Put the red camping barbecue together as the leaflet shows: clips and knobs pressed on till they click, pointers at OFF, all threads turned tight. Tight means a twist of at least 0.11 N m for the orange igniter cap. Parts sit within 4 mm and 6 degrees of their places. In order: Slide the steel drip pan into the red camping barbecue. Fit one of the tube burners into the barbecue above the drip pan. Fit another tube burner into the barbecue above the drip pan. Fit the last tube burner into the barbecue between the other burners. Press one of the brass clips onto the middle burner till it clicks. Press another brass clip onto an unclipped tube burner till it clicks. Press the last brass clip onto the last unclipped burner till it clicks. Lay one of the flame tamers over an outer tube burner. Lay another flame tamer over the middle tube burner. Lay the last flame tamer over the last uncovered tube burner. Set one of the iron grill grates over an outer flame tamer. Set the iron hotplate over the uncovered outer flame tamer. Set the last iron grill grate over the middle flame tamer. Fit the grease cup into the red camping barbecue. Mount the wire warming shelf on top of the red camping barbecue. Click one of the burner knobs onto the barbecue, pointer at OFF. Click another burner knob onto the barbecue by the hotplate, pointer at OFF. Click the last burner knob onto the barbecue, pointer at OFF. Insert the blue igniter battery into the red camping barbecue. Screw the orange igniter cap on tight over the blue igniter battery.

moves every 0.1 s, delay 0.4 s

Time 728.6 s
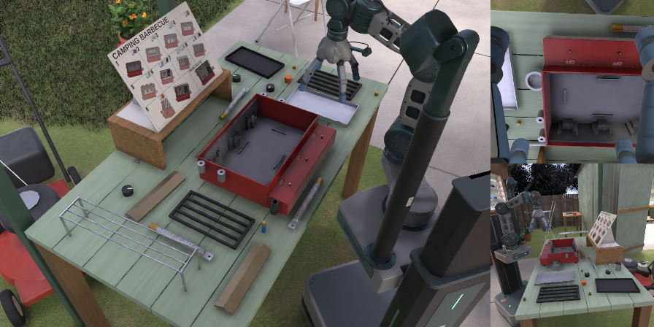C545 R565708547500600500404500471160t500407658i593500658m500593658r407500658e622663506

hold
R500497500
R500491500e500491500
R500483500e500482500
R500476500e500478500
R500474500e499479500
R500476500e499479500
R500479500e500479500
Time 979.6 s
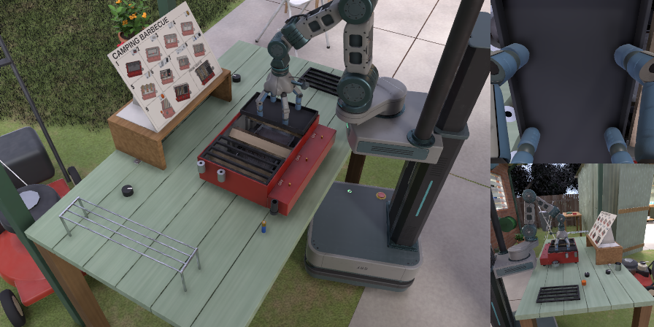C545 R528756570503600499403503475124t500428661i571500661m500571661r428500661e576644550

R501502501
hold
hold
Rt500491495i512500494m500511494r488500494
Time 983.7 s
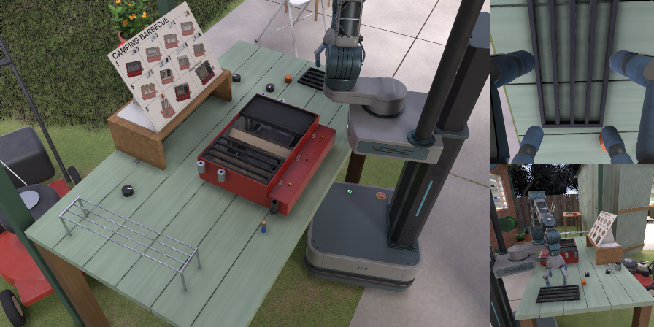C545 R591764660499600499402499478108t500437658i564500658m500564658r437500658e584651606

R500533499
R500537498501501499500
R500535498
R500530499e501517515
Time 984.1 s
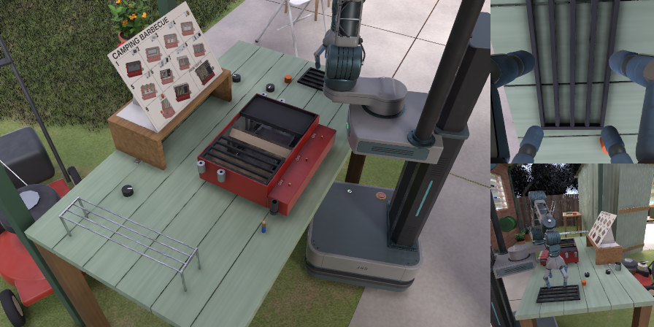C545 R591768659500600500402500478108t500437658i564500658m500564658r437500658e585652609

R500525500e501516512
R500520500e501513510
R500511500
hold
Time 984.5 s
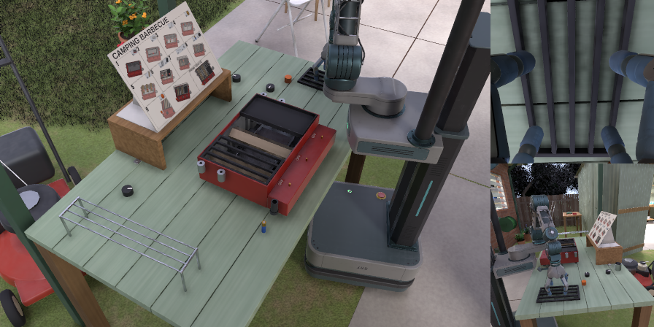C545 R591785659501600500402501479108t500437658i564500658m500564658r437500658e585659618

hold
Rt500505500i496500500m500495500r505500500
hold
Rr505500500
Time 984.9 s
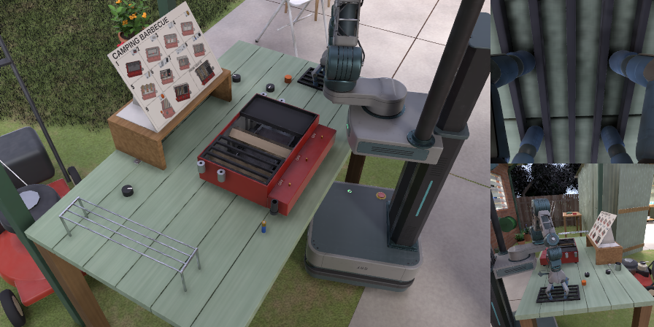C545 R591788659501600500402501479108t500437658i564500658m500564657r437500658e586662620

Rt500499500i495500500m500495500r499500500
Rm500495500r499500500
Ri495500500m500499500
Ri495500500
hold
Rt500504500i495500500m500494500r506500500
Rt500512499i482500498m500481498r519500498
Rt500520497i470500494m500468494r531500494
Rt500522496i467500492m500466493r533500493
Ri468500493
Rt500520497
hold
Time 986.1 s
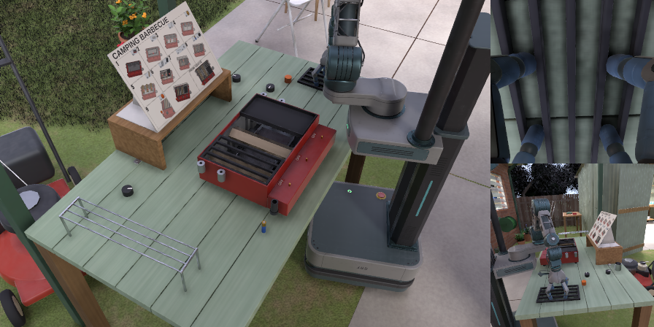C545 R591788659500600500402500479097t500441657i557500657m500557657r442500657e586662620

hold
R500488500
R499474499
R493461493
R485454483
R476457474500499500500
R470464468
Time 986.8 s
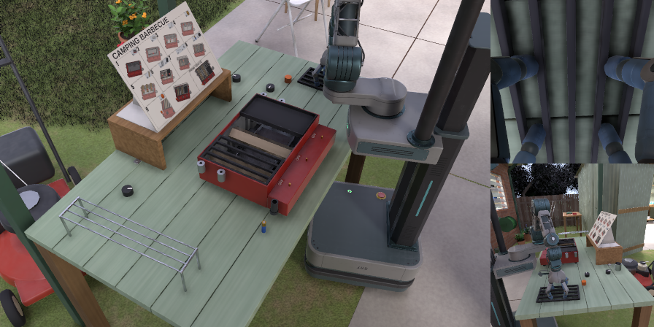C545 R591784659501600500402501479096t500442657i556500657m500557657r442500657e585660617

R467472464
R466476463
R465479462
R464481461
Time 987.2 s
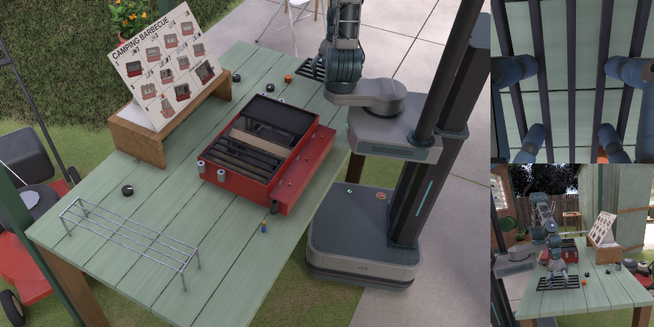C545 R582768649501600501402501479096t500442657i556500657m500557657r442500657e580650598

R464483460
R465484460499499501500
R465485460
R465487460
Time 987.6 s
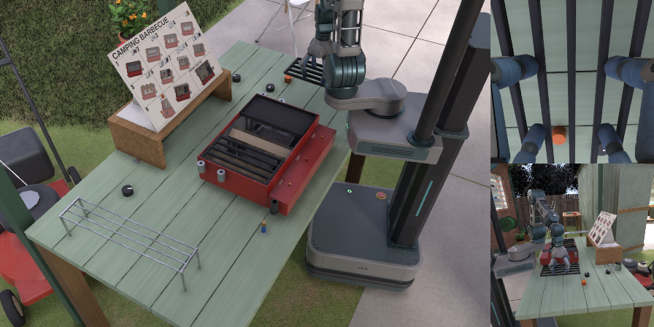C545 R567759632501600501402501479096t500442657i556500657m500557657r442500657e577646579

R465488459500499500500
R466488458
R466489458500499501500
R466490458
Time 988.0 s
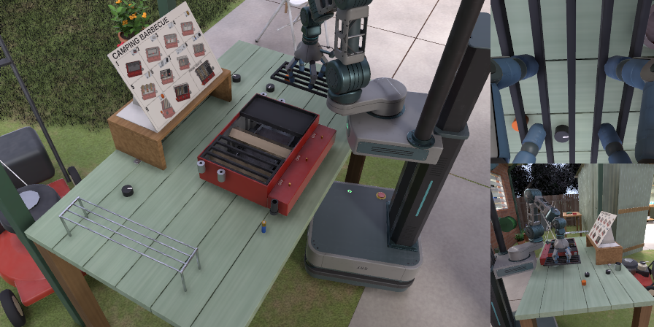C545 R554755617501600500402501478096t500442657i556500657m500557657r442500657e578644564

R467490457
R468491456
R471493454499499501500
R473494453
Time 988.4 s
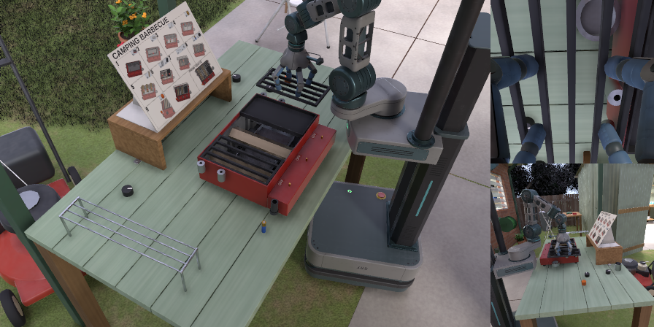C545 R538751596501600501403501478096t500442657i556500657m500557657r442500657e580644554

R475495452500499501500e495500484
R477496450e493501484
R479497449500499500500e493502485
R480499450e493504486
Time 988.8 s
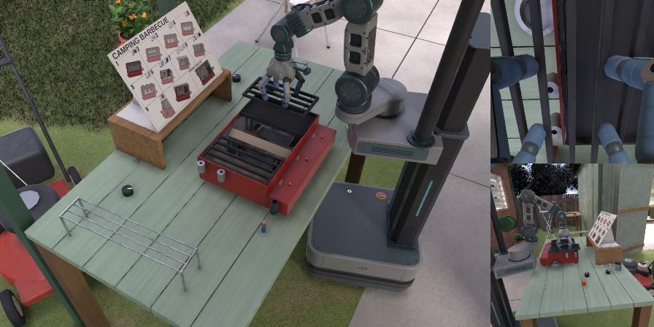C545 R527749579500600500403500477096t500442657i556500657m500557657r442500657e580644548

R479499453499499501500e491505487
R480500457
R487505473
R495510489
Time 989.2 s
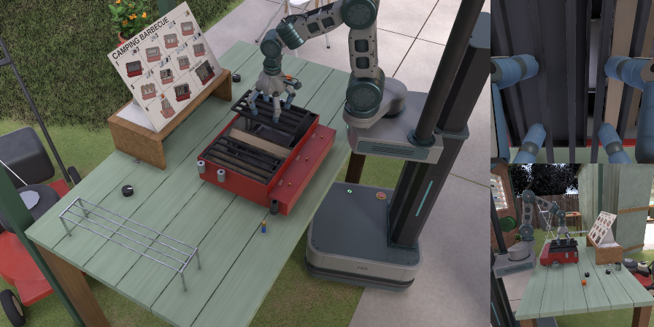C545 R517749555501600501403501476096t500442657i556500657m500557657r442500657e576645542

R499507499
hold
hold
hold
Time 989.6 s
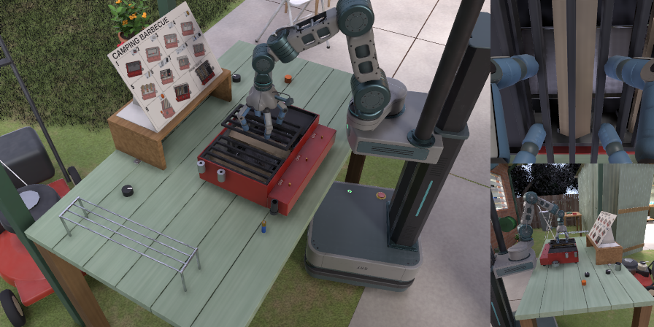C545 R511751542500600501403501476096t500442657i556500657m500557657r442500657e572647538

hold
hold
R501497501
hold
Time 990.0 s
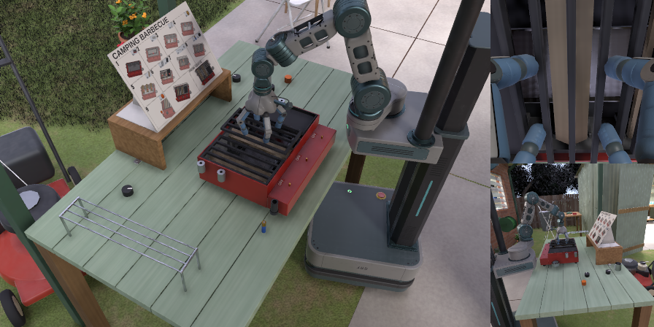C545 R511753542500600500403500476096t500442657i556500657m500557657r442500657e571648538

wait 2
R501504500499499498500
R502510499499499497500
R500510500499500498500
R498505501
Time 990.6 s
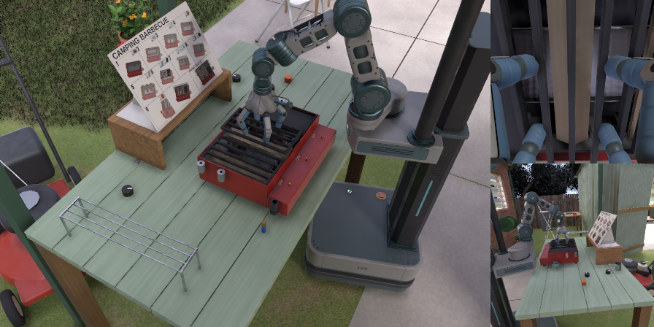C545 R511753542500600500403500476096t500442657i556500657m500557657r442500657e571648538

R498502502
R499503501501500501500
R501504500502500502500
R501504500501500503500
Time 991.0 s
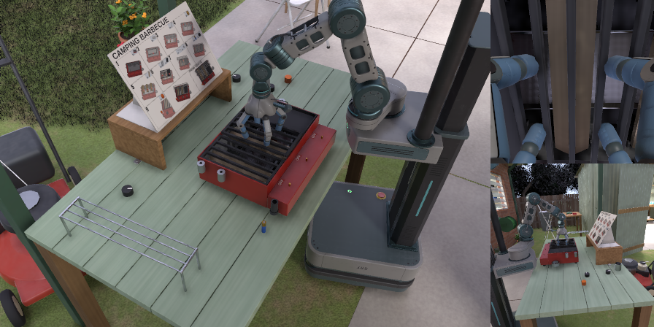C545 R511757542503600499403503475096t500442657i556500657m500557657r442500657e567649539

R501502500i468501493r532501494
Ri468501493r532501494
Ri468501493r532501494
Ri468501493r532501493
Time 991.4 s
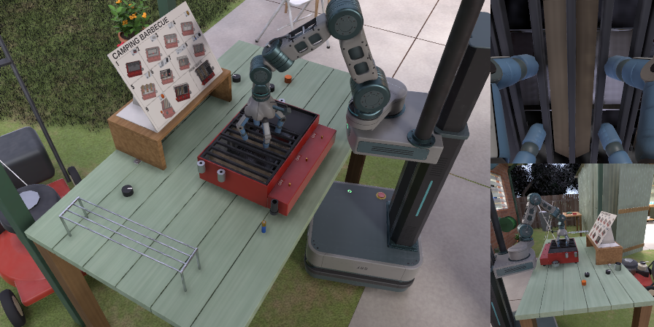C545 R511760542501600500403501475096t500442657i556500657m500557657r442500657e567650539

R501501500t500515499i476501496m500475496r524501496
Rt500505499i492500499m500492499r508500499
Rt500499500i501500500m500501500r499500500
Rt500497500i503500500m500503500r497500500
Rt500496500i504500500m500504500r496500500
Rt500497500
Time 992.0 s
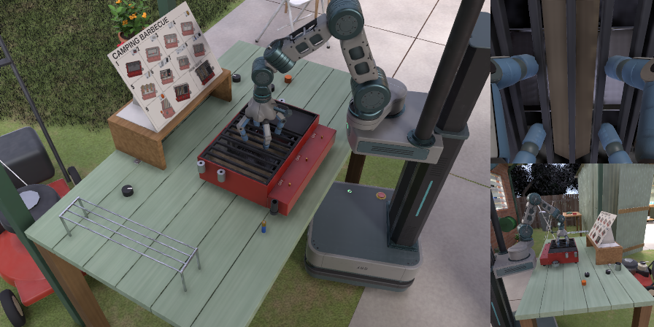C545 R511761542500600500403500475099t500440657i558500657m500558657r441500657e567649539

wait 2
R500498500
R500487500
R499476503t500507500i494500500m500494500r506500500
R495472514501503501500t500513500i488500500m500488500r512500500
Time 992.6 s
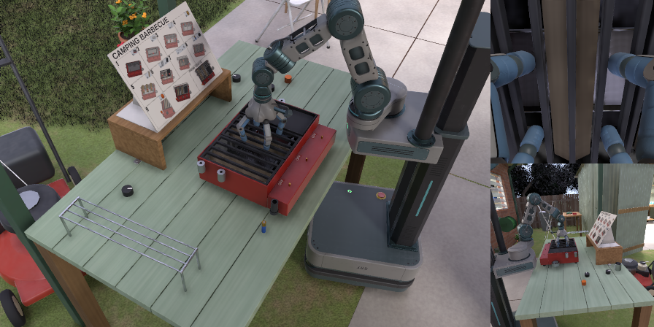C545 R511761542500600500403500475106t500437657i561500657m500562657r437500657e567649539

R491475528501507502500i488500500m500488500r512500500
R488482541500509502500t500511500i489500500m500489500r512500500
R487488549500510503500t500505500i492500499m500492499r508500499
R487492553500511503500t500503500i497500500m500496500r504500500
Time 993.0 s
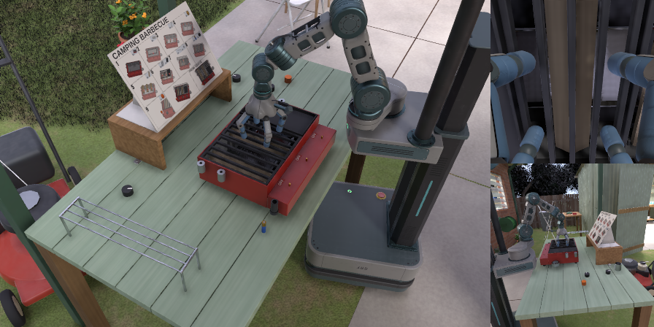C545 R510753544499600501403499477096t500443657i557500657m500558657r442500657e571647539

R489494553500511503500t500506499i491500498m500491498r509500498
R490496554500511504500t500513497i480500495m500481495r520500495
R491497554500512504500t500503500i495500500m500495500r505500500
R492497554499513504500t500496502i506500502m500506502r494500502
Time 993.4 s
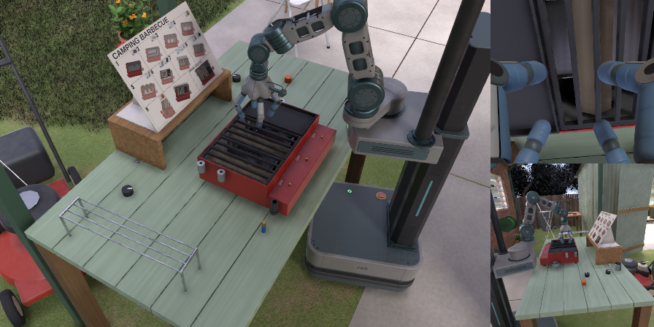C545 R505747561496600501401496489076t500452657i547500657m500547657r452500657e569647547

R493497555499513504500t500492502
R493497555499513504500
R493498554499513505500e490508527
R493499554499513505500i502500500
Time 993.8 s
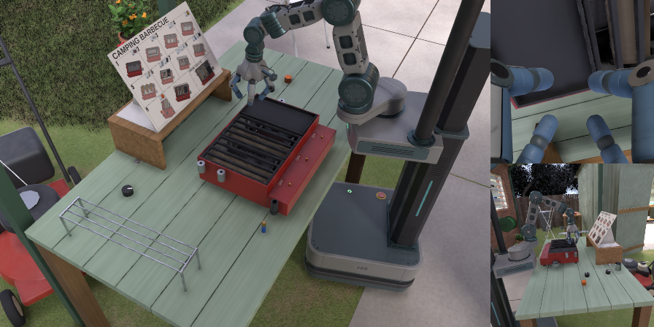C545 R500745586490600501401490509061t500458657i538500656m500538656r462500656e565648558

R493500554499513505500
R492501555499514505500
R490502554498514505500
R489503553498513505500
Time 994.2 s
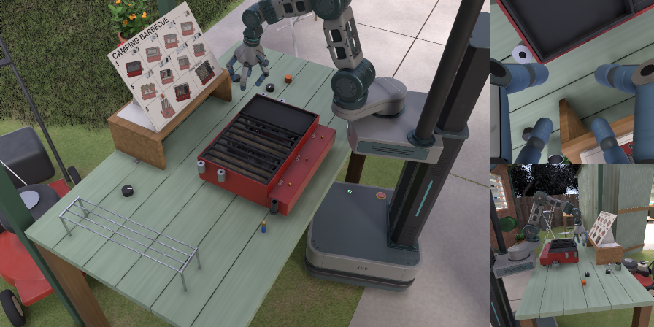C545 R497744607485599502404485526073t500453657i545500658m500546657r454500658e560651570

R487505553498513505500
R484507552498513505500
R481510549498513505500
R477513547497512505500
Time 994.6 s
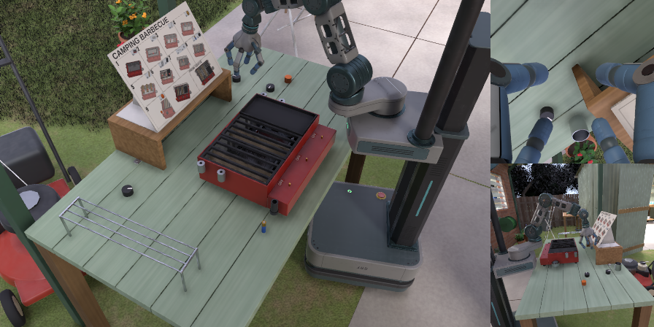C545 R492745633479598503414480547074t500453657i546500658m500546658r454500658e555655586

R473516544497512505500
R469520540498511505500
R466523535498510505500
R465525529498510505500
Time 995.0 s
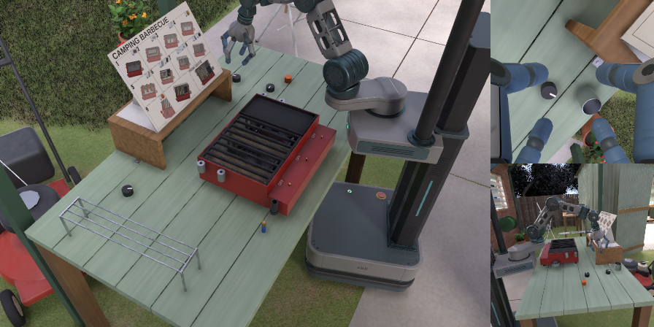C545 R483749654474596503426478563074t500453657i546500658m500546658r454500658e549664604

R467526524498509504500
R477524513499505503500
R490521504500502502500
R497511500
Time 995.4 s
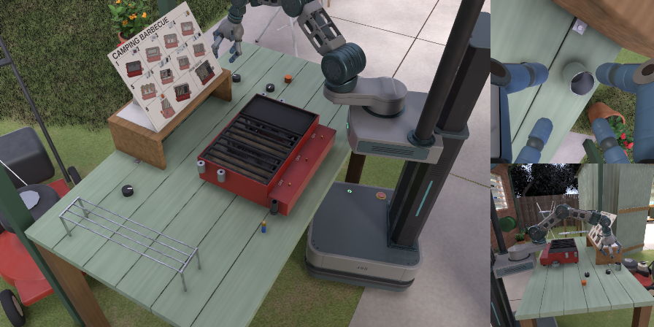C545 R471757668469595504437477574074t500453657i546500658m500546658r454500658e541679620

hold
R499501500500500501500
hold
R500500499
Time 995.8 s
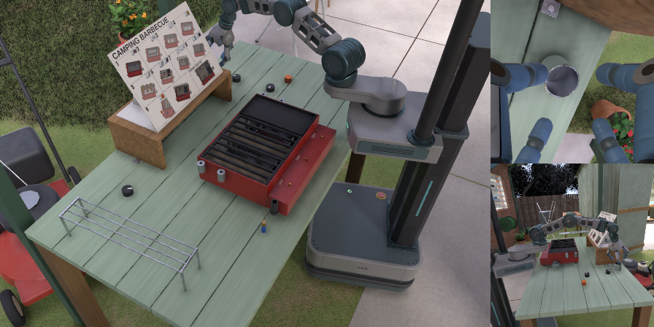C545 R464766673467594504443476579074t500453657i546500658m500546658r454500658e538688625

hold
R500501500
R502508499
R503517498
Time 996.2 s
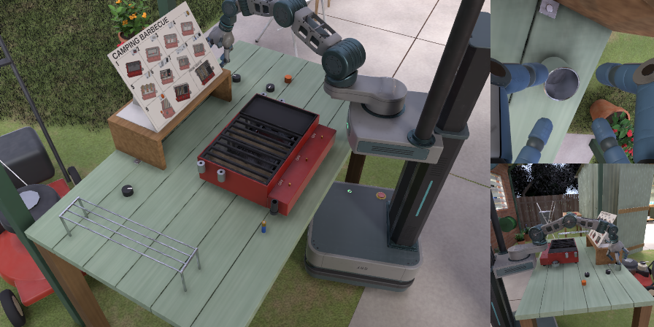C545 R463767673466594504443476579074t500453657i546500658m500546658r454500658e538688625

R504523498
R503525499e498513499
R502522499
R500517499
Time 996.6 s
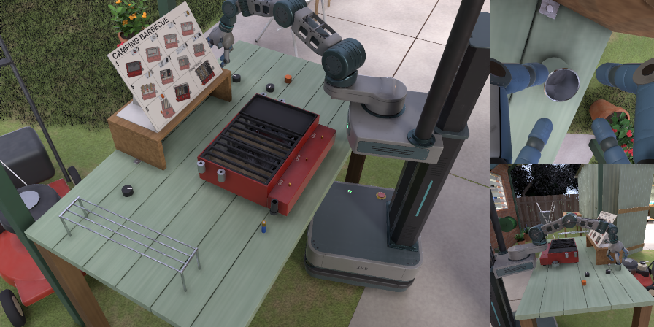C545 R464769672466594504443476578074t500453657i546500658m500546658r454500658e538689625

R500509500
hold
hold
Rt500505500i495500500m500495500r505500500
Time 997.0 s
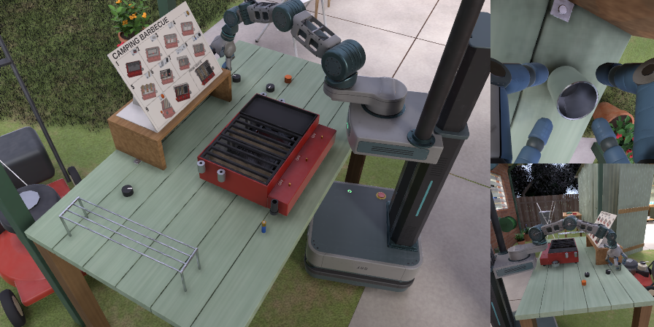C545 R465779672466594504443476578074t500453657i546500658m500546658r454500658e537693625

hold
Rt500505500i495500500m500495500r505500500
R500500500t500505500i495500500m500495500r505500500
Rt500505500i495500500m500495500r505500500
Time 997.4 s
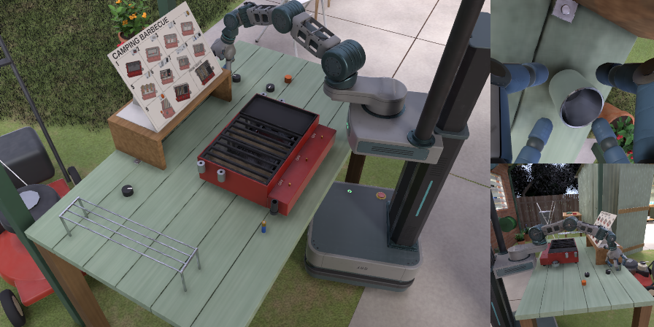C545 R465780672466594504443476578073t500454657i546500658m500546658r454500658e537694625

Rt500505500i495500500m500495500r505500500
Rt500505500i495500500m500495500r505500500
Rt500505500i499500500m500500499r505500500
Rt500505500i501500500m500501500r505500500
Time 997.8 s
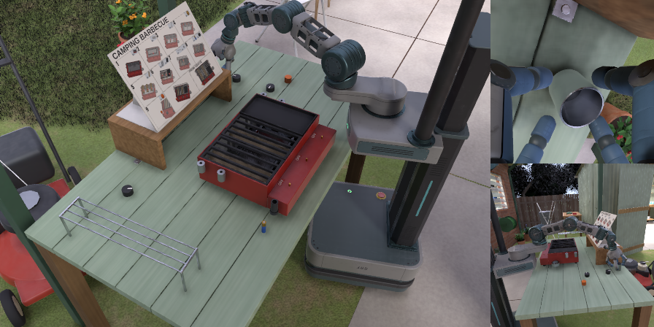C545 R465780672466594504443476578059t500461657i540500657m500539658r461500658e537694625

Rt500505500r505500500
Rt500505500r505500500
Rt500505500r505500500
Rt500499500r505500500
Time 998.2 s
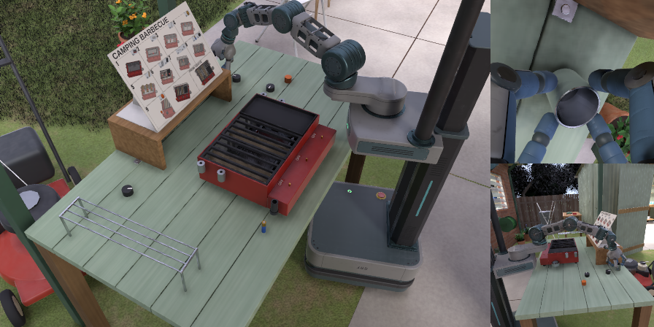C545 R465780672466594504443476578051t500468657i538500658m500538657r467500658e537694625

Rt500502499i496500499m500496499r503500499
Rt500506498i489500497m500488497r509500496
Rt500511496i481500494m500482494r516500493
Rt500512495i480500493m500481493r518500492
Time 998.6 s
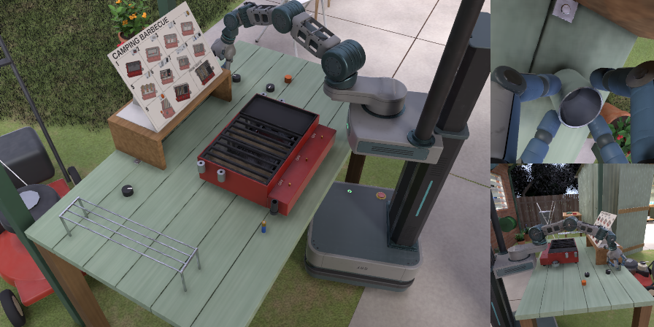C545 R465780672466594504443476578050t500470658i539500658m500539658r471500658e537694625

hold
hold
Rt500510496
hold
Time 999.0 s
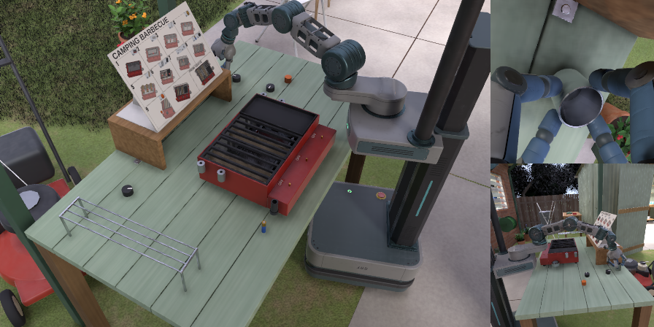C545 R465780672466594504443476578044t500473656i537500657m500536657r473500657e537694625

R500500499
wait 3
R502487500
R506475498
R519468494500498499500
R533468490500495499500
